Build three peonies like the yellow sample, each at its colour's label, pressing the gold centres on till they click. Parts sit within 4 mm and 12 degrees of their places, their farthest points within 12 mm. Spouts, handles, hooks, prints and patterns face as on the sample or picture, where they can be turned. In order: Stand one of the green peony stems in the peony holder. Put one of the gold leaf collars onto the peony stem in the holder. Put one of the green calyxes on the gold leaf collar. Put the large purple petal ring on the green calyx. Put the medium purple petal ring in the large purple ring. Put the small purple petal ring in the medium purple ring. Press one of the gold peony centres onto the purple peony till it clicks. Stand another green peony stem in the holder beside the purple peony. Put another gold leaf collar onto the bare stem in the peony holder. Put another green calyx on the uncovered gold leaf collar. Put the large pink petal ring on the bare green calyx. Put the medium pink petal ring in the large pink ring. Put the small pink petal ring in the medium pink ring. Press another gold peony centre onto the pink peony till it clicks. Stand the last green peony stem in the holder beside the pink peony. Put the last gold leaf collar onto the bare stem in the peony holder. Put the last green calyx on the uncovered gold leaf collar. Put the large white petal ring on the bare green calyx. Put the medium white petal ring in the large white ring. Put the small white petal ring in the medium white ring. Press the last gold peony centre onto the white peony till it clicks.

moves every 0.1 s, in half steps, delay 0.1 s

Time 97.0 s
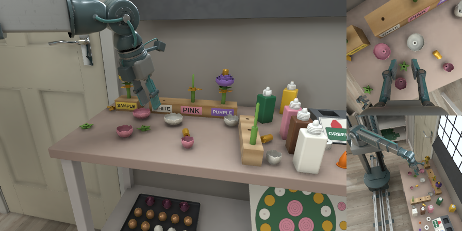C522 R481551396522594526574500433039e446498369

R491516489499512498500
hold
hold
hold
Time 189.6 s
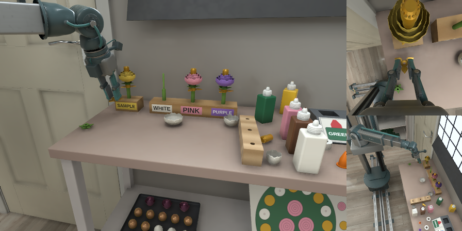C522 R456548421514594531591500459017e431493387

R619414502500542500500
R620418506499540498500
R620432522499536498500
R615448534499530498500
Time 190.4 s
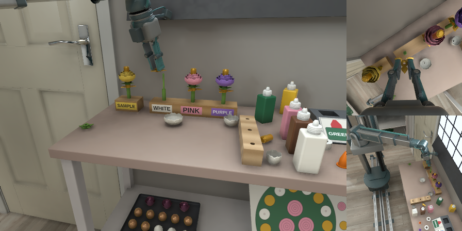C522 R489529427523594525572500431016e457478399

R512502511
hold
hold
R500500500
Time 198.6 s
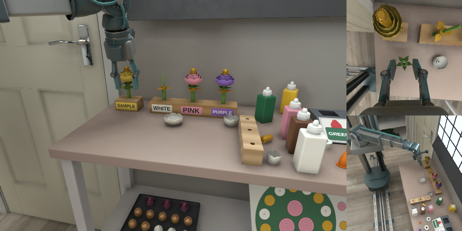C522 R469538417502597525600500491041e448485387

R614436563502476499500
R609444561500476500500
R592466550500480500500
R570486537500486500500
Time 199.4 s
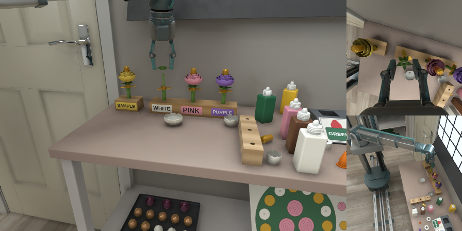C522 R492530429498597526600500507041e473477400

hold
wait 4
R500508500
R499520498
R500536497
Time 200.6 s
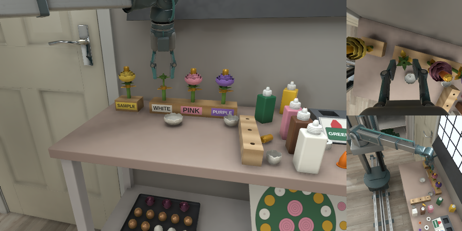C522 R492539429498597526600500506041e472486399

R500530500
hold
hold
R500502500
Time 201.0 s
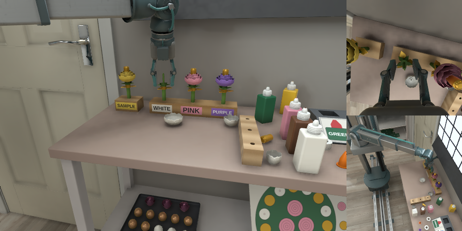C522 R492543429499597526600500504041e472489399

R500502500
hold
hold
R500502500500500500510
hold
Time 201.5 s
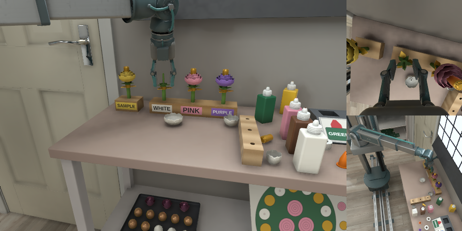C522 R492543429499597526600500504041e472489399

hold
R500500500
hold
hold
R501494492
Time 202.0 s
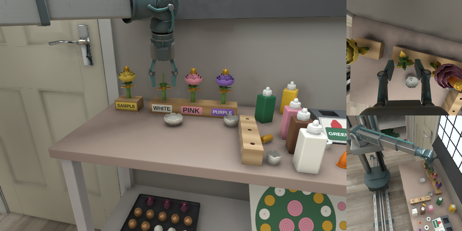C522 R492543429499597526600500504051e472489399

R501486477
R506486449500508500500
R515500417500518500500
R525524395500528500500
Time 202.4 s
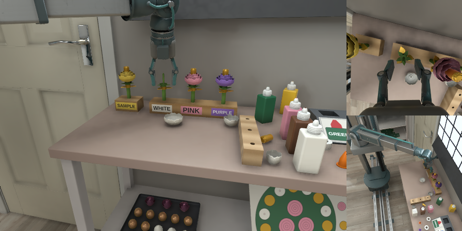C522 R493542422500597526600500500051e472488394

R531546387500536500500
R532556400500536500515
R528552420499532498500
R521538445499524498500
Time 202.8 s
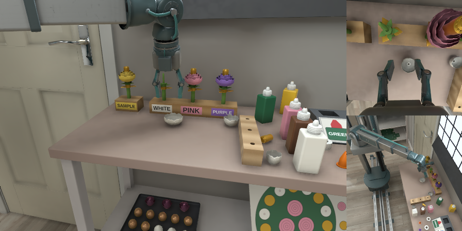C522 R497549406504596526598500482051e473494380

R512524465
R507512483
hold
hold
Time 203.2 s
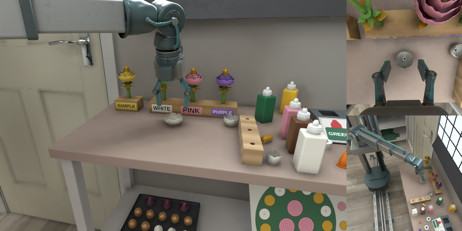C522 R499552402506597525597500476066e473497376

hold
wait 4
R499518498
R499538498
R499558498
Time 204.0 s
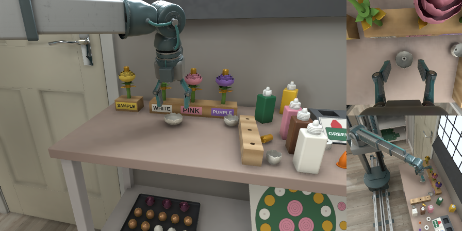C522 R499554402506597525597500476066e473499376

R500564500
R500550500
R500534500
hold
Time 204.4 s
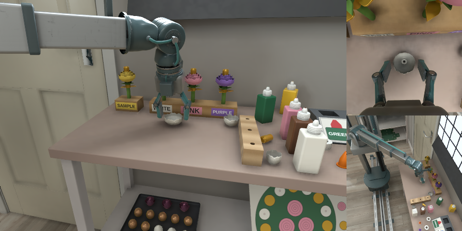C522 R499563402506597525597500476066e473506376

hold
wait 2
R500500500500502500481
hold
hold
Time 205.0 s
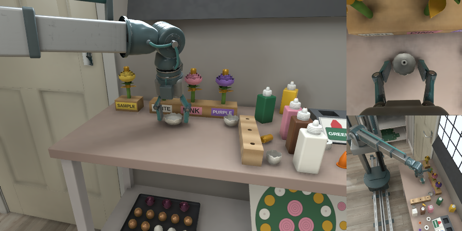C522 R499564402506597525597500476066e473507376

R500500500500500500500
hold
hold
hold
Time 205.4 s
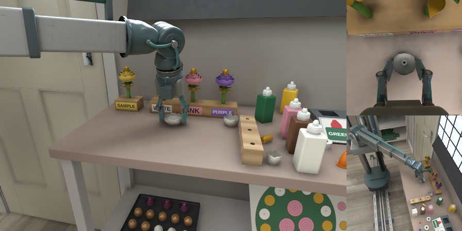C522 R499564402506597525597500475055e473507376

hold
R498484501500500500490
R497466505
R488436516500502500500
R480410528500504500500
R469394541500506500500
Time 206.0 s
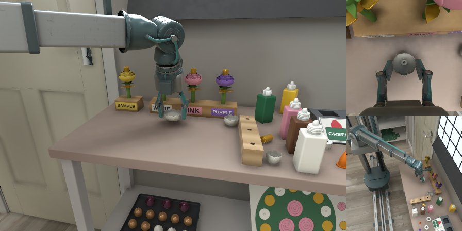C522 R498558403507597525597500475055e472500378

R464384550500506500500
R462386560500508500500
R464390569501508502500
R475406583501508502500
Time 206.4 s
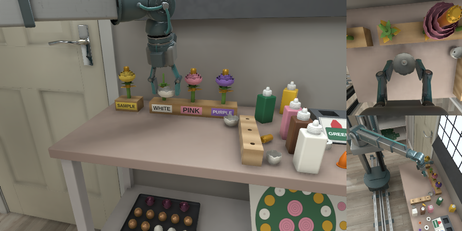C522 R493540411508597524596500471055e466484385

R487426591
R499454586500504500500
R505478570
R507494547
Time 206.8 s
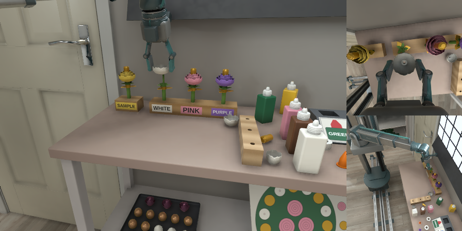C522 R490529424508597524595500468055e466476397

R505500527
hold
hold
R501500502
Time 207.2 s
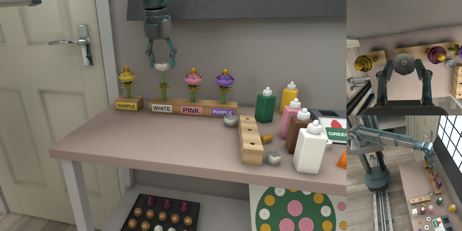C522 R491529429508597524595500468055e466476400

hold
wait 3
R500508500
R499516498
R499532498
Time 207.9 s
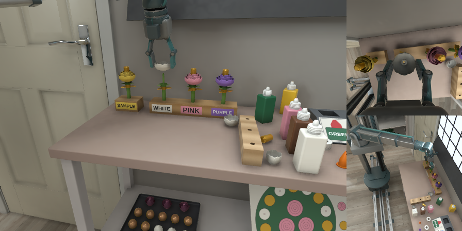C522 R491529429508597524595500468055e467477401

R500542500
R500548500
R500546500
R500536500
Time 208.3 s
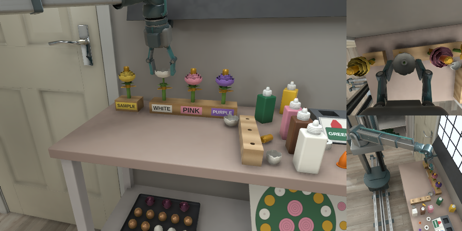C522 R491536429508597524595500468055e466483400

R500524500
hold
hold
hold
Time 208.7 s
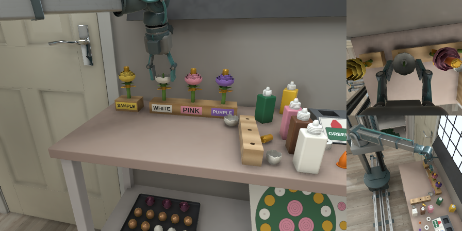C522 R491539429508597524595500468055e466485400

hold
R500500500500500500510
hold
hold
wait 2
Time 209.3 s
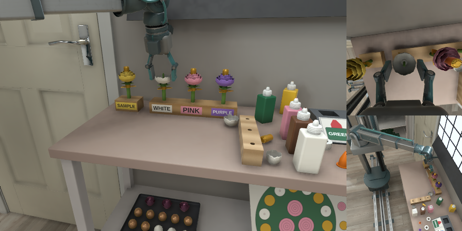C522 R491539429508597524595500468064e466485400

hold
R498494494
R494484481
R495470461500498500500
R498454438502494499500
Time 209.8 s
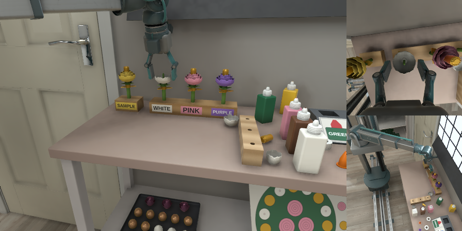C522 R491537427508597524595500468065e466484398

R522460425503484500500
R556484424504472499500
R592512432504462499500
R614534442504456499500
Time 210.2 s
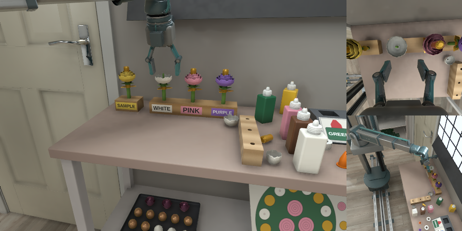C522 R497533415506596527598500480065e473481387

R622542448506454500488
R622546451506454500500
R624548453506454500500
R625548451506452500500
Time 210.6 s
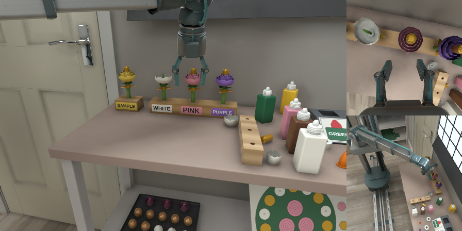C522 R516540408498595530600500505053e495487380

R621546453506454500500
R613544456506456500500
R597536462504464499500
R576528471503472500500
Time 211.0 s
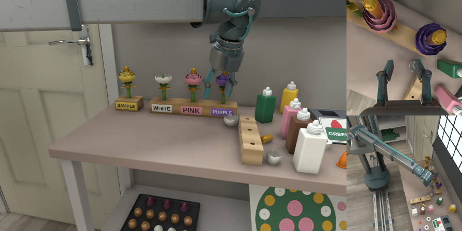C522 R534547401490594532596500529053e517493373

R551520479503480500500
R531512486
R516506494500494500500
hold
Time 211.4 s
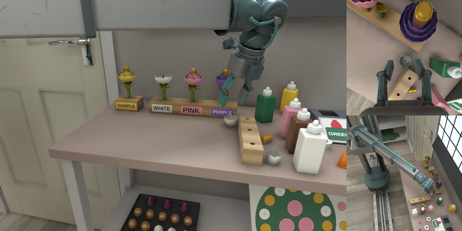C522 R541550398487594532593500537053e525496371

R503500500
hold
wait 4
R500518500
R498538501
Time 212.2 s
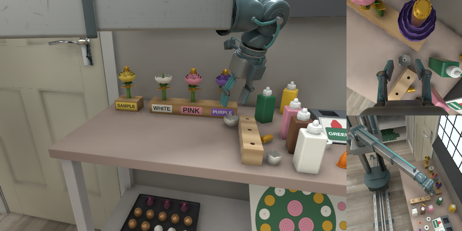C522 R541550398487594532593500537053e525496371

R500558500
R500562500
R500552500
R500534500
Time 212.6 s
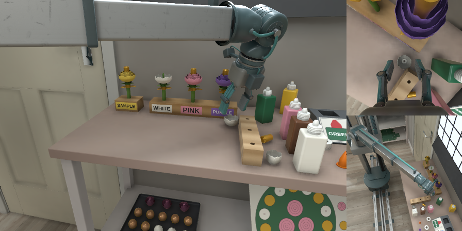C522 R541558398487594532593500537053e525504371

hold
hold
hold
hold
